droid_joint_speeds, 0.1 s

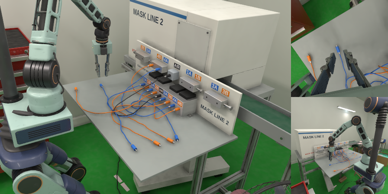R joints -55 24 -23 111 18 44 -57, 398 287 92, 2 8 -100, 98 -20 0, 30. Torso joints 294. Base. Camera -151 -991 696, 48 73 -48, 85 -53 5

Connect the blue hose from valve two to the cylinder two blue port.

[0.10, 0.06, 0.13, 0.07, 0.06, -0.15, -0.26, 0.78, -0.001, 0.000, 0.000, 0.00]
